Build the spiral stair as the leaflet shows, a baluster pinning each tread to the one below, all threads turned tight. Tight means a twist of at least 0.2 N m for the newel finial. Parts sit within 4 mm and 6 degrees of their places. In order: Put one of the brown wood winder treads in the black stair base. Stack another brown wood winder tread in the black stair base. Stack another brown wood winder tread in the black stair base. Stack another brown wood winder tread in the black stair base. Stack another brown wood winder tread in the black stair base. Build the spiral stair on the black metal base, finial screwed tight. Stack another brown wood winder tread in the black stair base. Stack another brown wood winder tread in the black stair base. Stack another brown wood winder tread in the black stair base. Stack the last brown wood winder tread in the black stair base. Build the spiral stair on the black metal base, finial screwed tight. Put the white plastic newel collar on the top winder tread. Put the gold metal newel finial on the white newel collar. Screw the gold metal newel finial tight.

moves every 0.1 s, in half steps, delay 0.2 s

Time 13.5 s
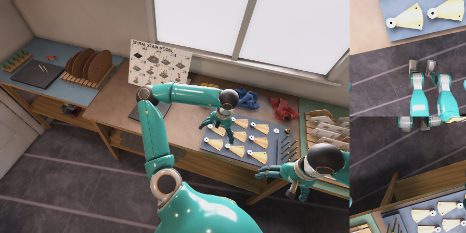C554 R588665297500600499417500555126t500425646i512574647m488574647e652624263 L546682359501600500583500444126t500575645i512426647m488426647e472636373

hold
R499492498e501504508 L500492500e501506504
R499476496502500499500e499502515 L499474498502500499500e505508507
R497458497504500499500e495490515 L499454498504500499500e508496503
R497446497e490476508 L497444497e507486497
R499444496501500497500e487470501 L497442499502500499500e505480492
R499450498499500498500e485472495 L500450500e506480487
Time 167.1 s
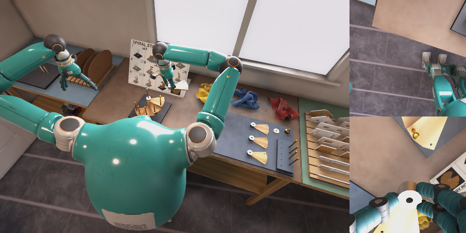C554 R489679430516598510451499587018t500482645i512518646m488517646e551625404 L384663412500600501600500494126t500575645i512426647m488426647e330624363

R399482516503484501500
R421484512501486502500
R459492505
R487498501
R501500502
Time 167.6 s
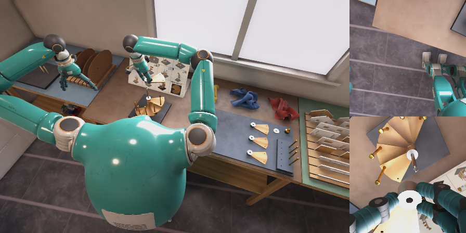C554 R459673434515598513438499579018t500482645i512518646m488517646e523622409 L384663412500600501600500494126t500575645i512426647m488426647e330624363

hold
R501504502
R501520504502498499500
R505540507504498500500
R505552507
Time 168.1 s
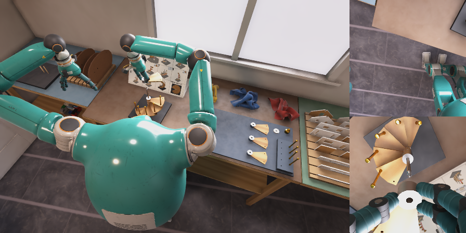C554 R457673435514598513438498578018t500482645i512518646m488517646e522622409 L384663412500600501600500494126t500575645i512426647m488426647e330624363

R505554507503500501500
R501546504
R501534502
R500518500
hold
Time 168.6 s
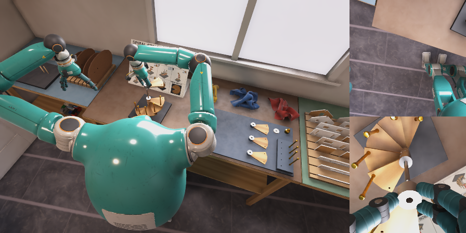C554 R458686436513598515437496577018t500482645i512518646m488517646e524629411 L384663412500600501600500494126t500575645i512426647m488426647e330624363

hold
hold
R500520500t500513495i500489496m500488496e500504500
R498544501t500512496i500490497m500489496e500516504
R500566500t500511496m500490496e498532507
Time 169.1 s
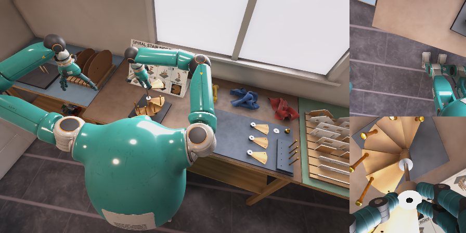C554 R458688436513598516437496577018t500482645i512517646m488517646e524630411 L384663412500600501600500494126t500575645i512426647m488426647e330624363

R501576502i500491497e498542507
R499566503t500511496i500492497m500491497
R501552502t500510496m500492497
R501528502
Ri500493498
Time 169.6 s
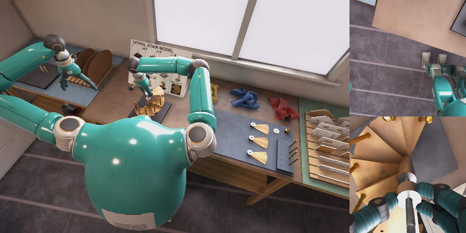C554 R458704436513598515437497577019t500481645i512517646m488517646e523638412 L384663412500600501600500494126t500575645i512426647m488426647e330624363

Rt500511496
Rt500512496i500492497
R500500500m500491497
R500504500
R500506500
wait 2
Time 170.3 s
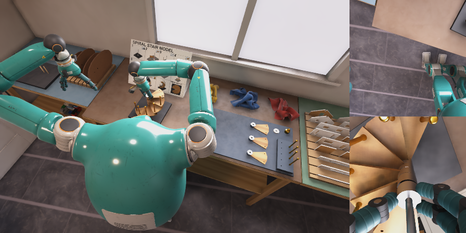C554 R458708436513598515437496577019t500481645i512517646m488517646e523640412 L384663412500600501600500494126t500575645i512426647m488426647e330624363

hold
R500502500t500506498i500496499m500496499
Rt500499500i500499500m500499500
Rt500498500i500501500m500501500
R500502500t500498500i500503500m500503500
Rt500497500i500504500m500504500
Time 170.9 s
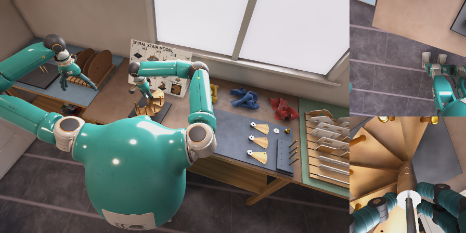C554 R458708436513598516437496577021t500480645i512518646m488517646e523640412 L384663412500600501600500494126t500575645i512426647m488426647e330624363

Rt500493500i500508500m500508500
Rt500494500i500506500
Rm500505500
R500498500i500502500
R497490499
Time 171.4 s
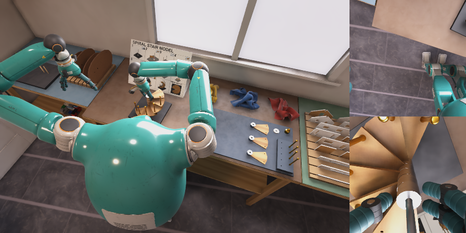C554 R458709436513598515437496577034t500473645i512525646m488524647e523641412 L384663412500600501600500494126t500575645i512426647m488426647e330624363

R497476499m500501500
R497462497
R497450497
R497428497
R501408497
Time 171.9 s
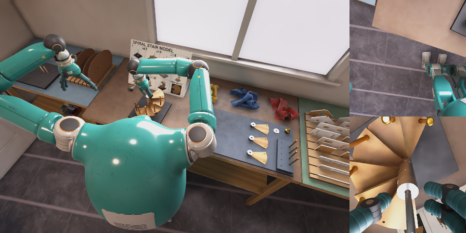C554 R458703436513598516437496577038t500472645i512527646m488527647e523638412 L384663412500600501600500494126t500575645i512426647m488426647e330624363

R507408497500502500500e506444489
R517424495500506500500
R547450488500512500500
R576482481498518501500
R604510475497524499500
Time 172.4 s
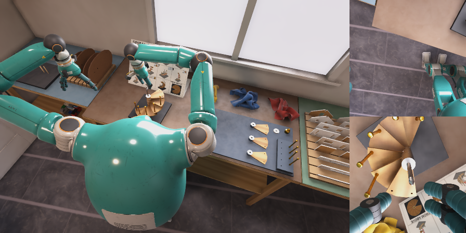C554 R460681435513598516439496579038t500472645i512527646m488527647e525626410 L384663412500600501600500494126t500575645i512426647m488426647e330624363

R618526471497526499500
R622532467499528498500e611510465
R622536465499530498500e607508456
R621538464497530499500e606510448
R620540460497530499500
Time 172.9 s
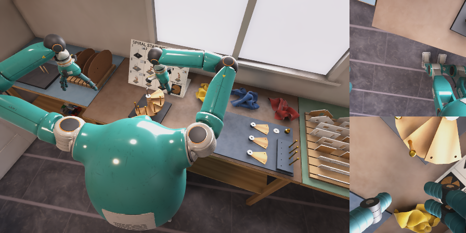C554 R490685427517598512459496591038t500472645i512527646m488527647e550627404 L384663412500600501600500494126t500575645i512426647m488426647e330624363

R619536458498530501500
R617536454498528501500
R615538449497528499500
R614538445499528498500
R614538441499530498500
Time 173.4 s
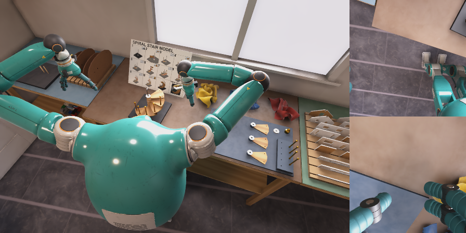C554 R522696415518598505485498599038t500472645i512527646m488527647e578630386 L384663412500600501600500494126t500575645i512426647m488426647e330624363

R611536437497530499500
R608536434498530501500
R607538433500528500500
R607538426499528498500
R603536423497528499500
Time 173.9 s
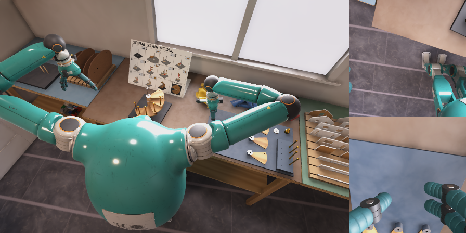C554 R552706398519598499513498599038t500472645i512527646m488527647e596630356 L384663412500600501600500494126t500575645i512426647m488426647e330624363

R601536422498528501500
R598536421500530500500
R597536419500530500500e482472408
R597534417500528500500
R580528430500522500500
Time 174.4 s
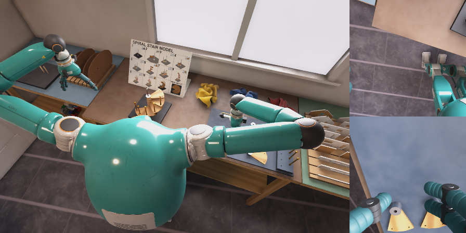C554 R580716377518598493540500592038t500472645i512527646m488527647e597622324 L384663412500600501600500494126t500575645i512426647m488426647e330624363

R564524443497518499500
R535514469499512498500
R512504491
R500500500500500500500
hold
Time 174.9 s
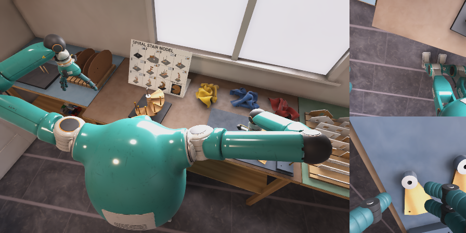C554 R596722362516598490555500584038t500472645i512527646m488527647e593617311 L384663412500600501600500494126t500575645i512426647m488426647e330624363

hold
R510532494t500502500i500498500m500497500
R522562489t500504499m500497499
R521572492t500502500m500498500
R510564498t500505499i500496499m500496499
R502538499t500499500i500501500m500501500
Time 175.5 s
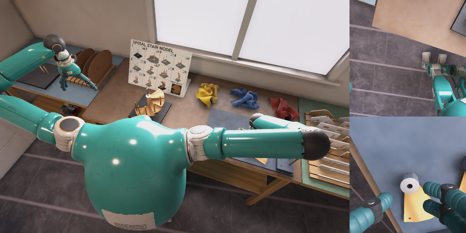C554 R599731361516598489554500584034t500475645i512525646m488525646e594619314 L384663412500600501600500494126t500575645i512426647m488426647e330624363

R500512500t500499501i500500501m500500501
Rt500498501m500501501
hold
Rt500504500i500496500m500496500
Rt500505500i500494500m500494500
R501500497t500505500i500494500
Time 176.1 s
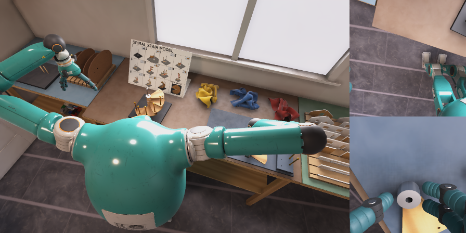C554 R599737361516598490554500584033t500474646i512525647m488524647e597622320 L384663412500600501600500494126t500575645i512426647m488426647e330624363

R501502497t500505500i500494500m500494500
Rt500503500i500498500m500498500
R500502500t500506498i500495498m500495498
Rt500513495i500490496m500491496
Rt500517493i500487495m500487495
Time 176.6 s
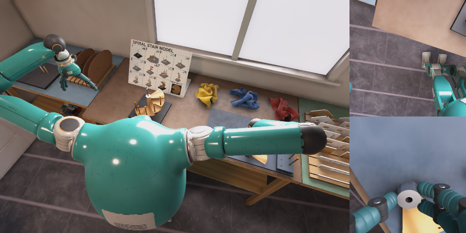C554 R599738361516598490554500584021t500480646i512518647m488518647e597622320 L384663412500600501600500494126t500575645i512426647m488426647e330624363

Rt500516493
R500498500t500517493i500487495
R500492500m500487495
R500482500
R498470501
R496458501500498500500
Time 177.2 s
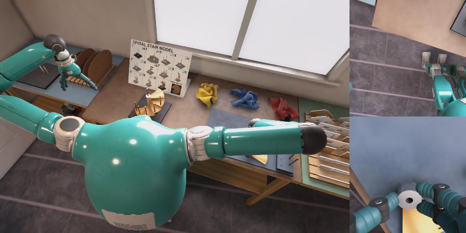C554 R600737360516598490554500584018t500482645i512517646m488517646e596622320 L384663412500600501600500494126t500575645i512426647m488426647e330624363

R484448513500494500500e489490472
R463444532500490500500e495498483
R437450554498482501500e506508510
R419454572498474501500
R406456579500472500500
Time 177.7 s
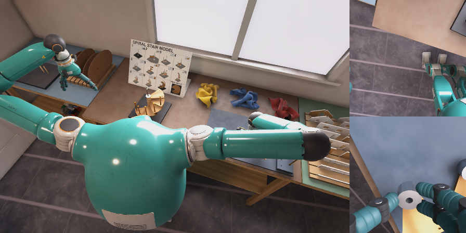C554 R596726364517598491551500586018t500482645i512517646m488517646e594619314 L384663412500600501600500494126t500575645i512426647m488426647e330624363

R403454581500472500500
R403456576500470500500
R401454575500470500500
R398454574500472500500
R397454572501472502500
